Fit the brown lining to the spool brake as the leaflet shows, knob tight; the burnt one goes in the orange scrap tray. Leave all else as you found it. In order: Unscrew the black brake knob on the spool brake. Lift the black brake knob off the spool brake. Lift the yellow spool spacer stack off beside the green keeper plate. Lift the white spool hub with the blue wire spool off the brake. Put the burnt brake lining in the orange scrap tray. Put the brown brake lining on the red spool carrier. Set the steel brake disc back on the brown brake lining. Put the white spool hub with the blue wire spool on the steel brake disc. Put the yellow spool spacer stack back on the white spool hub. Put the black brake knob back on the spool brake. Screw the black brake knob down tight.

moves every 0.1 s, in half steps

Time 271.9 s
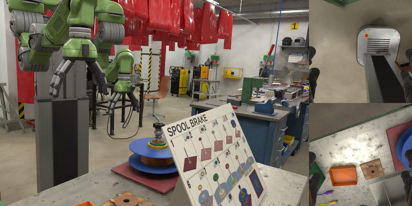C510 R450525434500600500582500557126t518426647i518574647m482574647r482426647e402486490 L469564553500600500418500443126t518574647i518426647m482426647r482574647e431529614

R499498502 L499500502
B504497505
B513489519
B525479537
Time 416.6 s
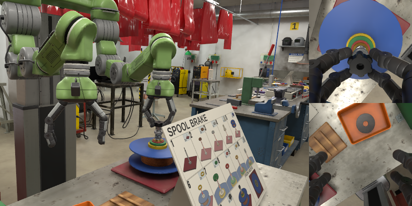C510 R458549396503600491404500473096t518444647i518556647m482556647r482444646e408507458 L510553460501600500401501511022t518519647i518481647m482480646r482518647e471517521

Lt500497498i500507497m500507498r500493497
Lt500492496i500512495m500513495r500488495
Lt500490497i500514496m500514496r500487496
L498498504498500501500
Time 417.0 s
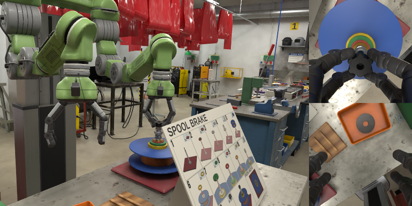C510 R458549396503600491404500473096t518444646i518556647m482556647r482444646e408507458 L510553460500600500400500508016t519516645i518485645m482485645r482512644e471517521

hold
L498496504500520500500
L497498502500558500500t500493498i500513495m500511496r500491497
L497498502500590500500t500492497i500515494m500512495r500489495
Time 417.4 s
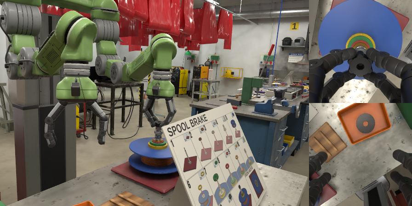C510 R458549396503600491404500473096t518444646i518556647m482556647r482444646e408507458 L510553460500600500406500535012t519515645i518487645m482486645r482511644e471516522

L498498504500606500500t499491496i500515493m500514494r500487494
L498498504500612500500i500514494r500488495
L497496502500614500500t499490497i500516494m500516494r500486495
L497496502500614500500i500515494
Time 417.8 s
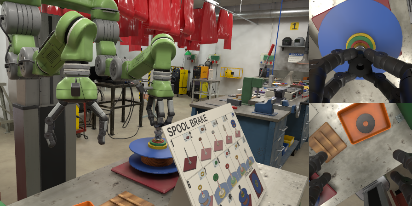C510 R458549396503600491404500473096t518444646i518556647m482556647r482444646e408507458 L510553460500600500462500593007t519511644i518488645m482488644r482511644e470513523

L498496504500612500500
L498496504500612500500t500492497i500516493m500515494r500484493
L497498502500612500500
L497498502500612500500i500515494m500514494r500486494
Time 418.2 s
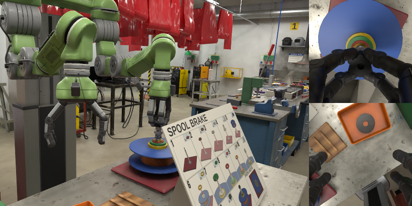C510 R458549396503600491404500473096t518444646i518556647m482556647r482444646e408507458 L510553460500600500543500590006t519511644i518489645m482489644r482510644e469509524

L498498504500612500500t499494497i500514494m500512494r500487494
L498498504500614500500t499494498i500513495m500511496r500488495
L498498504500612500500t499495498i500512495m500510496r500489495
L498498504500612500500i500511496m500509496r500489496
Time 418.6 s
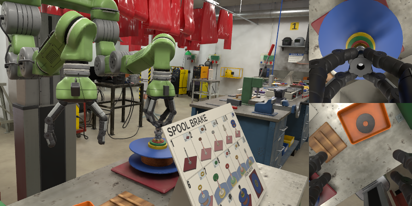C510 R458549396503600491404500473096t518444646i518556647m482556647r482444646e408507458 L510553460500600500593500538006t519511645i518489645m482489645r482511645e469505524

L498498504500612500500t499496498i500510496r500490496
L498498504500612500500i500509497m500507497r500491497
L498498504500612500500t499497499i500508497r500491497e502494499
L498498504500614500500m500506498e503502498
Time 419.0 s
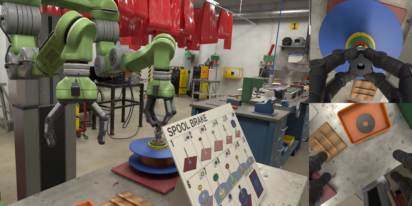C510 R458549396503600491404500473096t518444646i518556647m482556647r482444646e408507458 L510553460500600500585500448007t519512645i518489645m482489645r482511645e469502525

L498498504500614500500e502502496
L500498503500612500500i500507497r500492497e500500497
L498498504500612500500t499497499m500505498
L498498504500612500500t499498499i500506497m500504498r500493497
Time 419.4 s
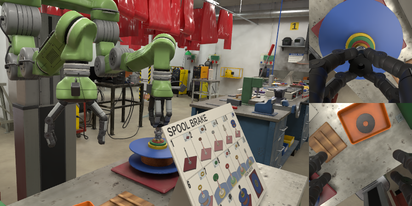C510 R458549396503600491404500473096t518444646i518556647m482556647r482444646e408507458 L510553460500600500518500402007t519512645i518489645m482489645r482511645e469502525

L498498501500612500500i500505498m500503499r500494498
L497498502499612498500
L498498504499612498500i500506498m500505498r500494498
L498498504500612500500t500499500i500503499m500503499r500497499
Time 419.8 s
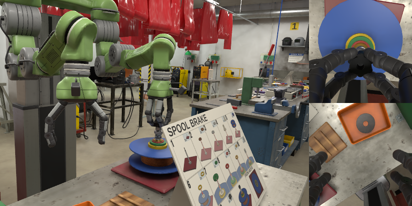C510 R458549396503600491404500473096t518444646i518556647m482556647r482444646e408507458 L510553460500600500440500420008t519512645i518488645m482488645r482511645e468498526

L498498504500612500500t500499500i500501500m500500499r500499500
L498498504500606500500t500501500i500499500m500499500r500501500
L498498504500590500500t500502500i500498500m500498500r500502500
L498498504500568500500t499504500i500498500m500497500r500503500
